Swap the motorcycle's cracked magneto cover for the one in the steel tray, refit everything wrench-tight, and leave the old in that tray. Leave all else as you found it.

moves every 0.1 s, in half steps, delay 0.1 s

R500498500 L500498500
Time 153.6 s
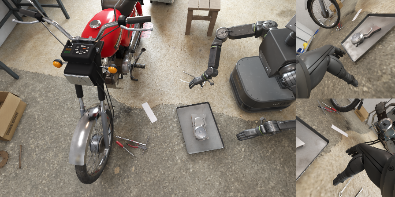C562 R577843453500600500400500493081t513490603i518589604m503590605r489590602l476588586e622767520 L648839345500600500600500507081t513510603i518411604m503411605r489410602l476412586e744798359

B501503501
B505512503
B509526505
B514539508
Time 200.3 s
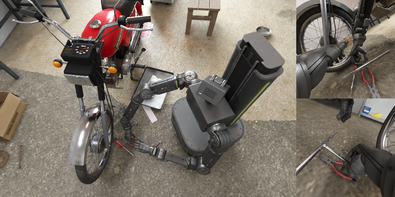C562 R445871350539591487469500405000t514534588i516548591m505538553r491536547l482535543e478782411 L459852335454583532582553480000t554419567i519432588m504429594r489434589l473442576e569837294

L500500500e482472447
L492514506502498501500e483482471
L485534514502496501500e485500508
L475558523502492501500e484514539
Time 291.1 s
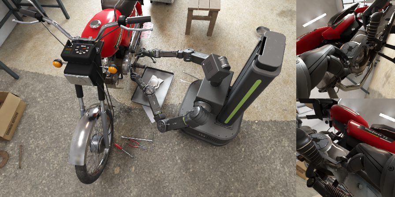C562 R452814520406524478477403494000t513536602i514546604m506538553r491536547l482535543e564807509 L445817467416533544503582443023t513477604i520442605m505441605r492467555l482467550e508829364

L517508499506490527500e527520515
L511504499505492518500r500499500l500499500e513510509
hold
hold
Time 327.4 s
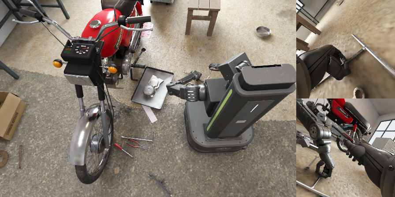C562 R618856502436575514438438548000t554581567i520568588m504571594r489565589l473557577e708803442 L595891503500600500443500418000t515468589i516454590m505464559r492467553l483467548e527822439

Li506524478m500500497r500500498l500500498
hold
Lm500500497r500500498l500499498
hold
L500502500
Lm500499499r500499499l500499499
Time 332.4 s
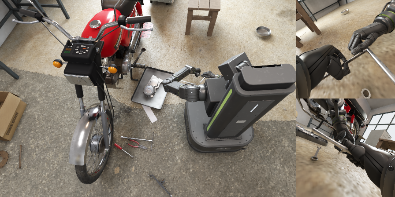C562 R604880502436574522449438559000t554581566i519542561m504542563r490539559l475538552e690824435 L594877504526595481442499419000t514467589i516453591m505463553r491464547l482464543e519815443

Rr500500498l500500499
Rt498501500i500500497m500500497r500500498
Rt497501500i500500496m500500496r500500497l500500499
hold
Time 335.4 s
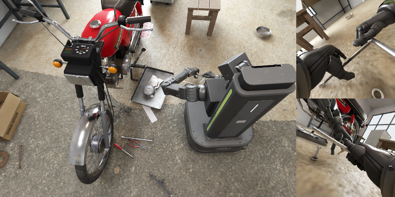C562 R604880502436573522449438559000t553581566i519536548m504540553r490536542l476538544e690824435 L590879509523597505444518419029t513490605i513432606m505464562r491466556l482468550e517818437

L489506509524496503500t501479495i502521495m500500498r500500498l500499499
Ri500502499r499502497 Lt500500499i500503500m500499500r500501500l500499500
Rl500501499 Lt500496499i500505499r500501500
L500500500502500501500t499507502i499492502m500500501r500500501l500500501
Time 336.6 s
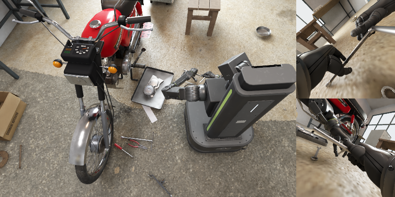C562 R604880502436574522449438559000t553582566i519537547m504540553r489536539l475538543e690824435 L588880511521595522445530422007t513475604i513447606m505464562r492466556l482467550e518823431

Rm500501495 Lt500496500i501506500
Lt500496500i501506500
Lt500495500i501506499
Lt500495500
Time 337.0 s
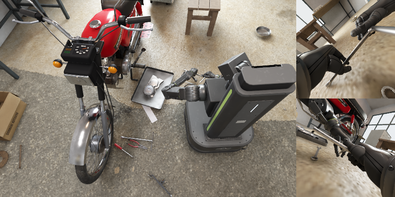C562 R604880502436574522449438559000t553582566i519537547m504539551r489536539l475538543e690824435 L588880511521595522445530422000t513471605i514454606m505464562r492466556l482467550e518823431

Rm500502495 Lt500495500
Lt500495500i500499500
Rm500502496 Lt500494498i500505498
Rm500502496 Lt503479490i504522490m500500498r500500498l500500498
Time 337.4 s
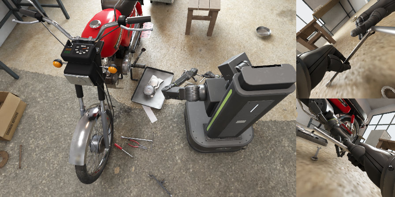C562 R604880502436574522449438559000t553582566i519538547m504538549r489536539l475538543e690824435 L588880511521595522445530422000t513466605i514456605m505464562r492466556l482467550e518823431

Ri501502499m500502496 Lt506464476i508537474m500500497
R500498500 Lt505470482i507532480r500500497l501500498
Lt508461468i511541463m500500497l501499498
Ri500503500 Lt511459465i512543458m500500497r500500498
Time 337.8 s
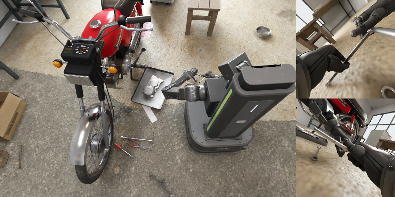C562 R604880502436574521449438559000t553581566i520538546m504537545r489536539l475538543e690824435 L588881511521595522445530422000t510462603i514458605m505464559r492466553l482467548e518823431

Lr500500498l500500498
R503488500502502501500 L498486499502500501500t513467472i510536465m500500498r500500498l500500498
R504472498503502505500 L500464497506500505500t512468473i509533469m500500498r500500498
R506448500508502509500 L503436497511500509500m500500498r500500498l500500498e483492495
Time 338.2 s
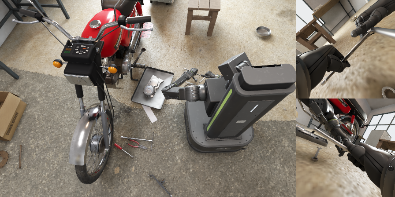C562 R604879501436573522449437559000t554581566i519539547m504537545r489536539l475538543e690824435 L588880511520595522445530422000t508455599i516465601m505462556r492466551l482466546e518823431

R507426498510502516500 L505410497514502512500m500500498r500500498e479488497
R510408501508502521500 L508392499515502513500e479482506
R511400502503504524500 L511382499514502515500
R513394503499506526500 L516380503512502513500t513469473m500501499r500499499l500499499
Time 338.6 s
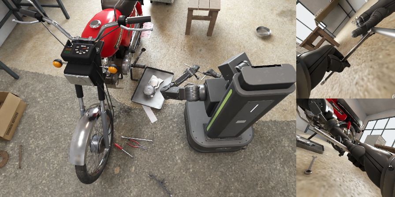C562 R605867501430566526455431556000t554581566i519539547m504538545r489536539l475538543e694823433 L589865511513595529442531424000t508454599i516465601m505461554r492467549l482466544e515822431

R516392506492506527500 L516378506509502511500
R516390506491506529500 L519376509511504509500
R517388507488506529500 L519374509509504508500
R517388507488506529500 L521374510509504508500i509532470r500499499
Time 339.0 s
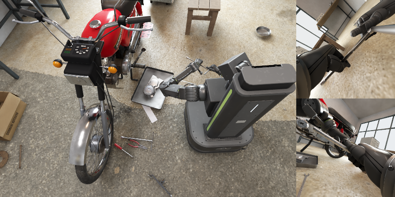C562 R607849502421556526467427560000t554581566i519539547m504538545r489536539l475538543e700820430 L591845513507594534440531427000t509454598i516465601m505461553r492466548l482465543e514818436

R516388509486506531500 L521374510509502508500
R516388509486506531500 L521374510509502508500
R516388509486506531500 L521374510511502509500e515448556
R515398508488504529500 L517384507509504508500
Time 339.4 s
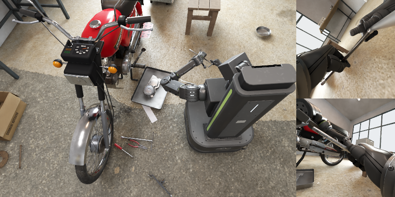C562 R609830503414544524481427566000t554580566i519538547m504537545r489536539l475538544e705818429 L595824515502592539437531429000t509454598i516465601m505461553r492465547l482465543e516812444

R512414508490504523500l500500498 L515402508508504507500
R509440505493502517500 L510432504
L506460502t514469473r499499499
hold
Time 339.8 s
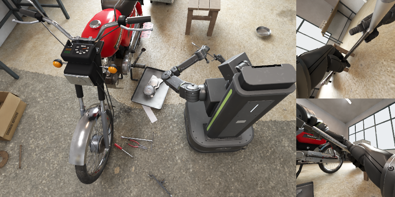C562 R610816504409534523490428569000t554580566i519538547m504537545r489536539l476537543e706816429 L597810516499591542435531431000t509454598i516466601m505461553r492465547l482465543e519804452

hold
L498496499501500498500i508531471
hold
R504500501
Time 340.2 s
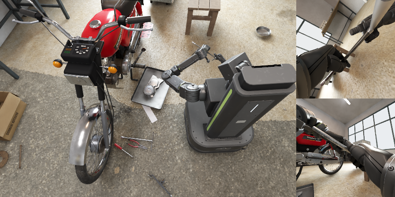C562 R610815504408533523491428569000t554580566i519538547m504537545r489536539l476537543e706816429 L597809516498591542435531431000t509454598i516466601m505461552r491464547l482465543e519803452

B500500501
B499503507
Lt514468472i508531472 B498510519
B497517535
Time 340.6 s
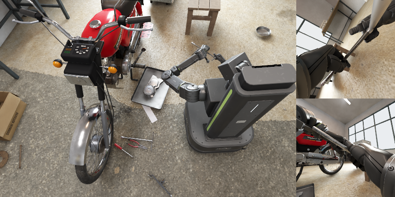C562 R609815504408533522491428569000t554580566i519538547m504537545r489536539l476537543e706816429 L596809516498591542436531430000t509454598i516466601m505461552r491464547l482465543e518803452

B496523548
B494528559
B492533568
B491536575
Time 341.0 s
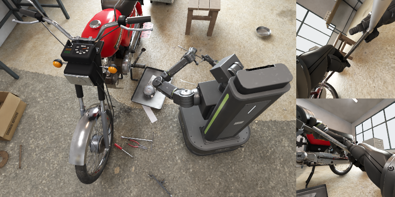C562 R580815500406533508481428567000t554580566i519538547m504537545r489536539l476537543e690816439 L565809511492591542447531421000t509454598i516465601m505461552r491464547l482465543e501803438

B491537578
B492537578
B492536576
B492533571
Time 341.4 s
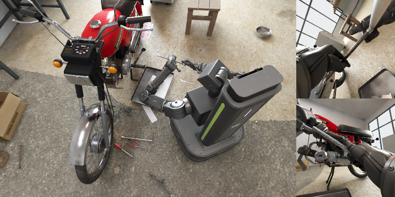C562 R538815487407533487466428561000t554580566i519538547m504537545r489536539l476537543e660816452 L522809494483591539466531412000t509454598i516465601m505461552r491464547l482465543e476803409

B493529562
Lt515468471 B495524551
B497519538
B498512524
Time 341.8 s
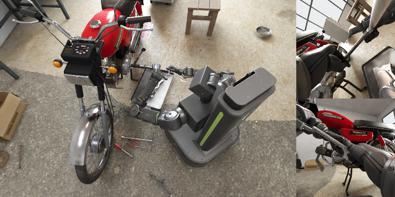C562 R510815471410533472456428554000t554580566i519538547m504537545r489536539l476537543e633816457 L492809475477591535481532407000t509454598i516466601m505461552r491464547l482465543e460803382

hold
hold
hold
hold
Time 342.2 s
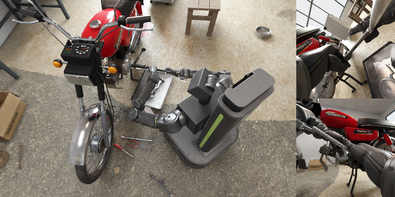C562 R505815468411533469455428553000t554580566i519538547m504537545r489536539l476537543e627816457 L488809471476591535483531407000t509454599i516466601m505461552r491464547l482465543e457803375

hold
R493510499500500500500 L493510499500500500500
R484522500 L484524500
R474538499498500499500 L474542499
R470548501 L467554498500500497500t515467470i508530473
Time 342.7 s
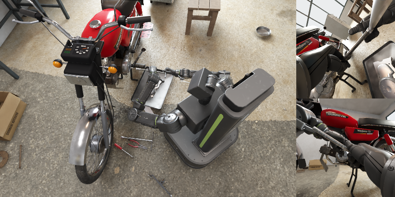C562 R504816467411533469455428553000t554581566i519538547m504537545r489536539l476537543e626816457 L487810471475591534484531406000t509454599i516466601m505461552r491464547l482465543e457804374

R465556501497500497500 L464560498
R460556503 L462560498
R454548505 L452554500501502498500
R445538505 L445542502
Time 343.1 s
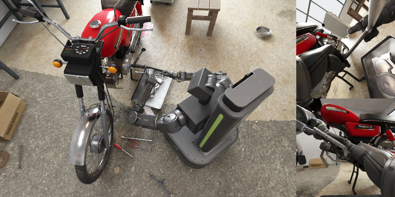C562 R499825468411533468454429553000t554581566i519538547m504537545r489536539l476537542e620819457 L481820471476591534484531406000t509454599i516466601m505461552r491464547l482465543e457807369

R445522508498502499500 L445526505
R454510507 L452512506
R471502506l500501499 L470502503t516467469
R485500502
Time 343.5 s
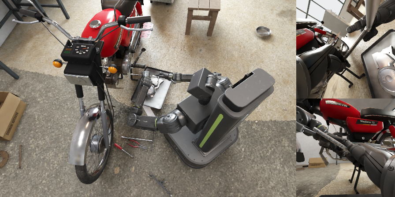C562 R490830468411533468454429553000t554581566i519538547m504537545r489536539l476537542e610821457 L472825472476591534484531406000t510454599i516466601m505461552r491464547l482465543e455807365

L497498500
R499498502500502500500
hold
hold
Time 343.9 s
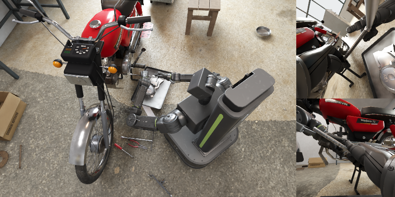C562 R488830469411533468454429554000t554581566i519538547m504537545r489536539l476537542e608821457 L470826472476591534484531406000t510454599i516466601m505461552r491464547l482465543e455806365

hold
R494500500 L496500499
R489502501 L489502498
R486502501498500499500 L484502500
R486500501 L487500499502502501500
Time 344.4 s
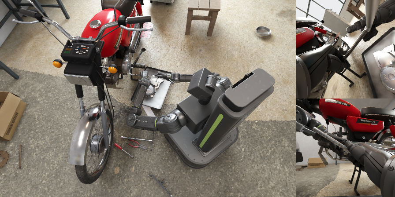C562 R487830469411533469455429554000t554581566i519538547m504537545r489536539l476537542e608822457 L469826472476591534484531406000t510454599i516466601m505461552r491464547l482465543e455806365

hold
L497498500t516467468i508529474
hold
hold
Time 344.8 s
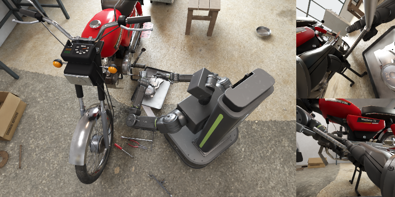C562 R485830469411533469455429554000t554581566i519538547m504537545r489536539l476537542e606821457 L467826472476591534483531406000t510454599i516467600m505462552r491464547l482465543e454805364

hold
R499498502 L498498499
R496498502 L496498499
R493498502
L496496499
R496498502 L497498500
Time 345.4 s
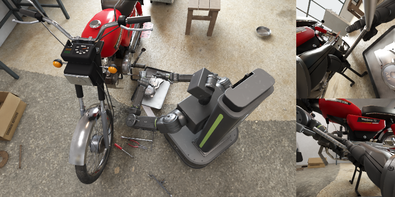C562 R485830469411533468455429554000t554581566i519538547m504537545r489536539l476537542e605821457 L467826472476591535483531406000t510454599i516467600m505462552r491464547l482465543e454805364

R496498502 L496498502
hold
L497498500t516466467i507528476
Lt513468471i508531469
Lt514467469
R497500500
Lt515467470
hold
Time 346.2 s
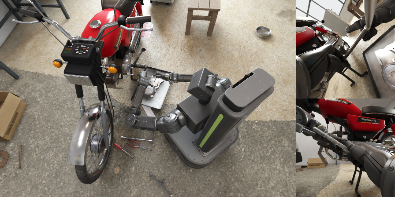C562 R484830469411533469455429554000t554581566i519538546m504537544r489536539l476537542e604821457 L466826473476591535483531406000t510454599i516468600m505462551r491464547l482465543e454805364

hold
R503498500 L501498498
R506498500 L505498497
R506500500 L506498500
R504500501
R503500503 Lt514468471i508531469
R500500503 L500500500
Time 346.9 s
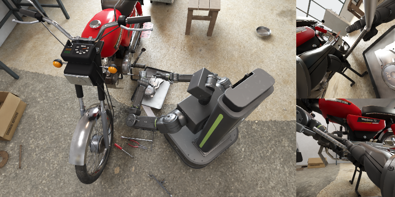C562 R485830469411533469455429554000t554581566i519538547m504537544r489536539l476537542e605821457 L467826472476591535484531406000t510454599i516468600m505462551r491464547l482465543e454805365

R497500503 L497500500
R495500503 L494498500
R495498503
Lt515469472i509531467
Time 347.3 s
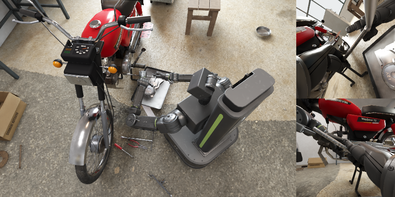C562 R484831469411533468455429554000t554581566i519538547m504537544r489536539l476537542e604821457 L466826473476591535484531406000t510454598i516468600m505462551r491464547l482465543e454805365

hold
L501498498
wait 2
R499498502 L498498499
R496498502 L496498499t514469473
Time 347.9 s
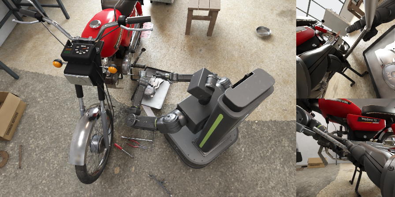C562 R484830469411533469455429554000t554581566i519538547m504537544r489536539l476537542e604821457 L466826473476591534484531406000t510454598i516469599m505462551r491464547l482465543e454805365

hold
R497498503
Lt514470474i508530468
Lt514470475
hold
Lt514471476
Li508531467
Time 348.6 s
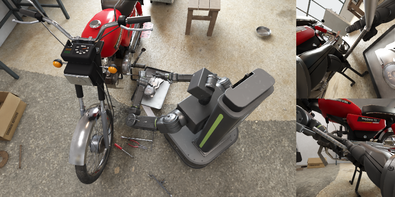C562 R483830469411533469455429554000t554581566i519538547m504537544r489536539l476537542e603821457 L465826473476591534484531406000t510453598i516469599m505462552r491464547l482465543e454805365

hold
Li509531467
Li509531466
R500498503507500498500 L498498499
R499498507521500494500 Lt514471476
R501498511536500492500 Li509531466
R499498513543500490500
R499496513549500490500l499501499 L498498499
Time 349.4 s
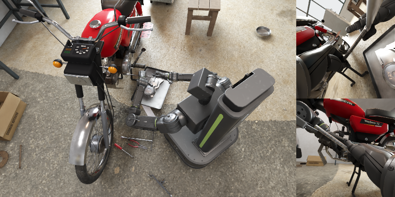C562 R484831471411538474454424545000t553582565i519539547m504537544r489536539l476536542e604820458 L465826473476591534483531406000t510454599i516469599m505462551r491464547l482465543e454805365

R498496511549498490500
R498494511552498489500l499502498 Lt512469473i507529471
R497496513553496488500
R497496513557498486500i500502499 Li508529471
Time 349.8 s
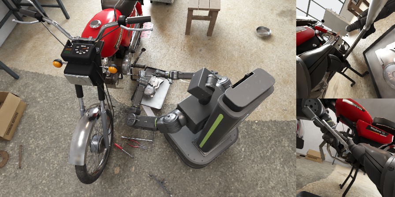C562 R484831473413546484451417527000t547588560i519539547m504537545r489536539l476534541e605819460 L465826473476591534483531406000t510453599i516469599m505462551r491464547l482465543e454805365

R497496516560498486500l499504497 Lt513470474
R497496513554500486500
hold
R495498509i500502498
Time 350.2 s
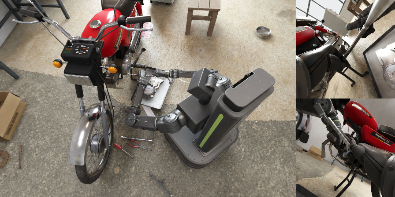C562 R484830474414550490449415513000t541591555i519539548m504537545r489536539l477531542e605816462 L465825473476591534483531406000t510453599i516468599m505461551r491464547l482465543e454805365

R495498509533502489500
Li508530471
hold
L497502495i508530470
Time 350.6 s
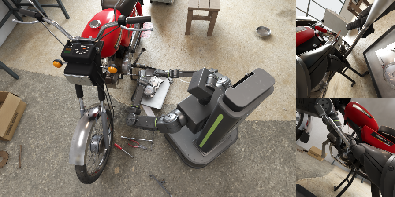C562 R485830474414550490450414512000t541592555i519540548m504537545r489536539l478531542e605815463 L465825474476591534483531406000t510453599i516467600m505461551r491464547l482465543e454805365

hold
R495498509536504486500
R495496512547504486500
R497494513560504483500
R497492516570504481500
R497490519572504481500
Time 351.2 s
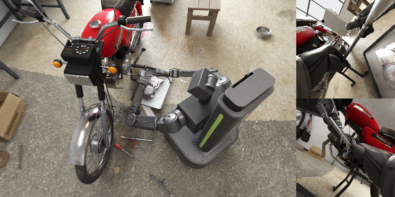C562 R485830475414551493449414507000t540592554i519540548m504537545r490536539l478530543e605815463 L465825474476591534483531406000t510454599i516468600m505461551r491464547l482465543e454805365

R497492516565504483500 L500506494501500498500
R495494514557506483500
Rl496508494 L498508493
Li508530470
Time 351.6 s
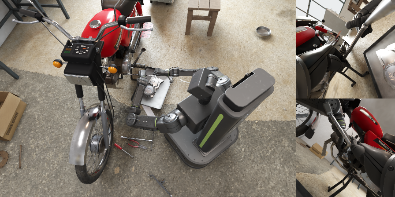C562 R485829476415553498447415496000t537593552i519541550m504538545r490535540l479529544e605813465 L465825474476591534484531406000t510453599i516468600m505461551r491464547l482465543e454805365

hold
hold
R495496512560506483500
R495492514570506481500
R495490514570508481500
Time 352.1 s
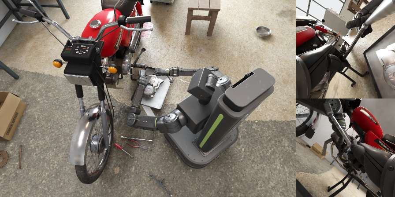C562 R485829476415553499447415495000t537593552i519541550m504538545r490535540l479528544e605812465 L465825474476591534484531406000t510453599i516468600m505461551r491464547l482465543e454804365

R495494514561508482500 Lt514470474i508531469
hold
R495498509 Lt513470473i508530470
Lt514470474i508531469
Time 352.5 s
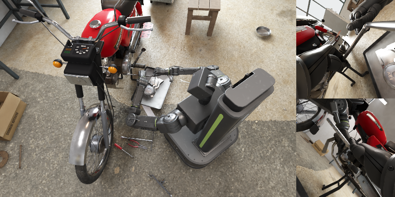C562 R485828478417555510444419481000t548587559i519540548m504538545r489536539l477534539e606810467 L465826473476591534484531406000t510454599i516468600m505462550r491464547l482465543e454805365

Rl499501499 Lt512469473i508530470
hold
hold
Rl500501499
